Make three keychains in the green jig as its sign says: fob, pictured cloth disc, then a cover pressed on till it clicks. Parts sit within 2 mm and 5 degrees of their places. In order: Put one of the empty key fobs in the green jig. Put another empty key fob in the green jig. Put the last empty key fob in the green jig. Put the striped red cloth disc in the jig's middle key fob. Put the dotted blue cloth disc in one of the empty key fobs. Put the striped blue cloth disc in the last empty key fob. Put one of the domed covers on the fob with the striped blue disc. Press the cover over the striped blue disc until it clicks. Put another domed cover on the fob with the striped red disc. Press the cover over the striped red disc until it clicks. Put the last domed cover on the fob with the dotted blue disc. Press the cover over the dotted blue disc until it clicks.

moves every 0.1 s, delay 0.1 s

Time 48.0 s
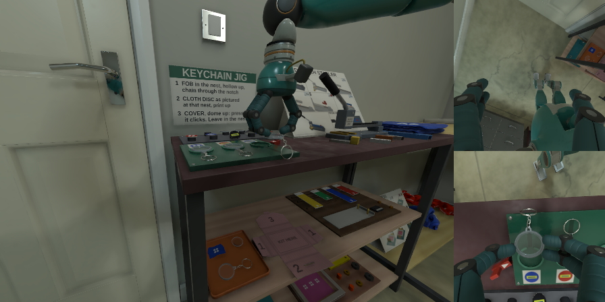C515 R528513338500600500407500463037t500472630i512526631m488526631e600447321 L412455233501600500570499571126t500575645i512426647m488426647e398421163 E454515

R492508519
R494505516
R495503512
R497502508
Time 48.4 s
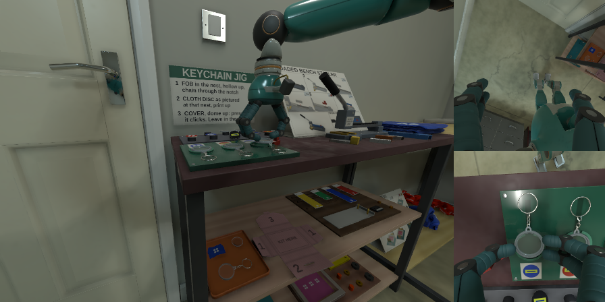C515 R524517346500600500407500463037t500472630i512526631m488526631e595446325 L412455233501600500570499571126t500575645i512426647m488426647e398421163 E454515

hold
hold
hold
hold
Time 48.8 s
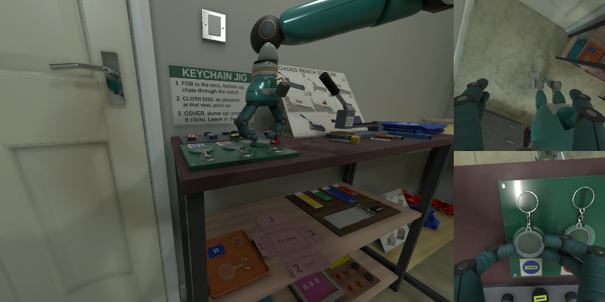C515 R524517348500600500407500463037t500472630i512526631m488526631e594446326 L412455233501600500570499571126t500575645i512426647m488426647e398421163 E454515

hold
R499502500
R499505499
R499506499
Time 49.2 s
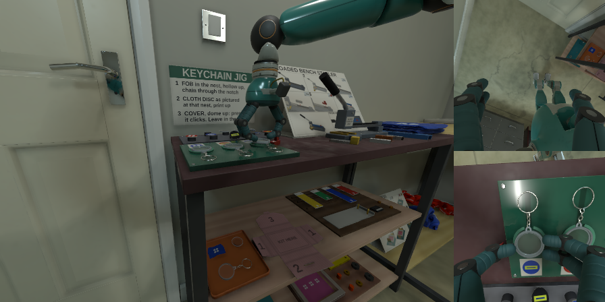C515 R523517348500600501407500463037t500472630i512526631m488526631e594446326 L412455233501600500570499571126t500575645i512426647m488426647e398421163 E454515

R500504500
R500502500
hold
hold
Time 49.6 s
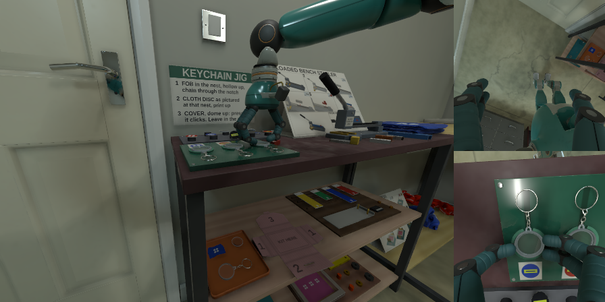C515 R523519348500600501407500463037t500472630i512526631m488526631e594446327 L412455233501600500570499571126t500575645i512426647m488426647e398421163 E454515

hold
hold
Rt500503499i500498499m500498499
Rt500500501i500499500m500499500
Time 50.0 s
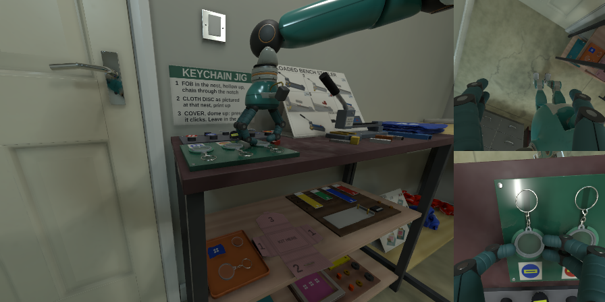C515 R523519348500600501407500463037t500472630i512526631m488526631e594446327 L412455233501600500570499571126t500575645i512426647m488426647e398421163 E454515

Rt500498500i500502500m500502500
Rt500497500i500503500m500503500
Rt500496499i500505500m500505500
hold
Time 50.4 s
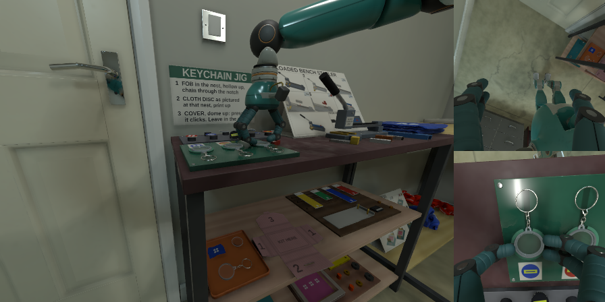C515 R523519348500600501407500463039t500471630i512527631m488527631e594446327 L412455233501600500570499571126t500575645i512426647m488426647e398421163 E454515

hold
hold
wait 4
R500497500
R500492500
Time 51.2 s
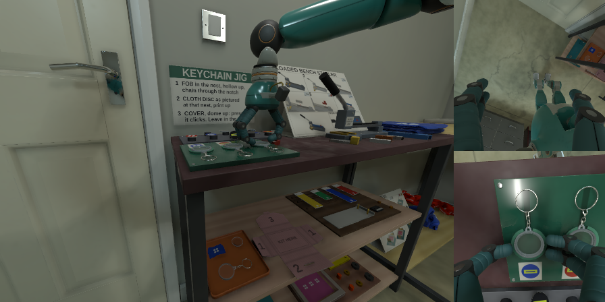C515 R523519348500600501407500463046t500468629i512531631m488531631e594446327 L412455233501600500570499571126t500575645i512426647m488426647e398421163 E454515

R502485505500504501500
R505480514500511500500
R505483515500512500500
R503492508
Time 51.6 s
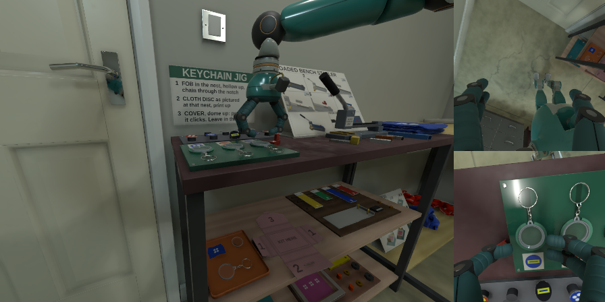C515 R524513351499600501405499470046t500468629i512531631m488531631e595446326 L412455233501600500570499571126t500575645i512426647m488426647e398421163 E454515

R501498502500502500500
hold
hold
R507499519500515500500t500503500i500499499m500499500
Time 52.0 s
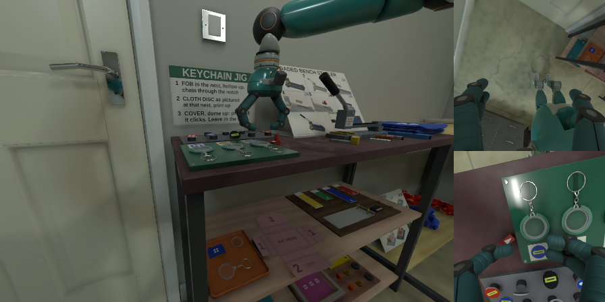C515 R525511353499600501403499475046t500468629i512531631m488531631e595446325 L412455233501600500570499571126t500575645i512426647m488426647e398421163 E454515

R514497538500530500500t500505499i500497499m500497499
R517496546500537500500t500503500i500499500m500499500
R517496546500537500500t500504499i500497499m500497499
R517496546500536500500t500500501i500499501m500499501
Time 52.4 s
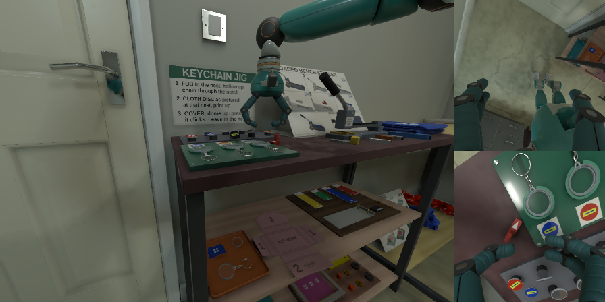C515 R530510366499600500401499511041t500471629i512529630m488529630e594446326 L412455233501600500570499571126t500575645i512426647m488426647e398421163 E454515

R516496544500534500500t500501500i500499500m500499500
R514497539501531500500t500498501
R512499533501527500500
R509505525501520500500
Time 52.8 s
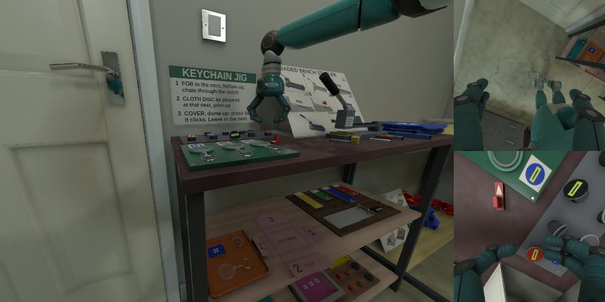C515 R537508384499600500418499558039t500472629i512528630m488528630e589446330 L412455233501600500570499571126t500575645i512426647m488426647e398421163 E454515

R506511517501513499500
R503511508501507499500
R501509502500502500500
R500505500
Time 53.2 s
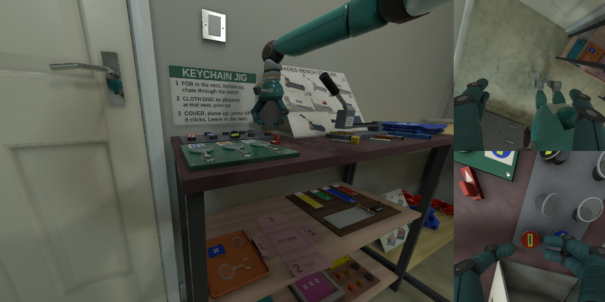C515 R539512392499600500433499575040t500471630i512528630m488528630e585447333 L412455233501600500570499571126t500575645i512426647m488426647e398421163 E454515

hold
hold
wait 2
R500503500500501500500
R501506501500502500500
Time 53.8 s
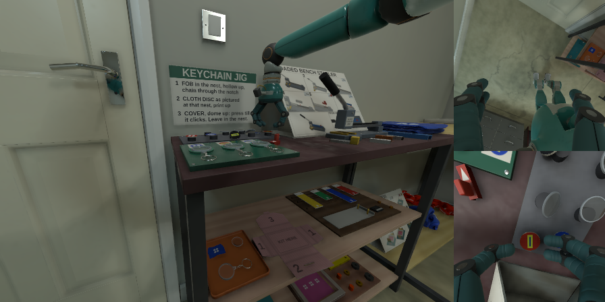C515 R539513392499600500433499574040t500471630i512528630m488528630e585448333 L412455233501600500570499571126t500575645i512426647m488426647e398421163 E454515

R501509502500502500500
R501511502500502500500
R501509500
R500505500
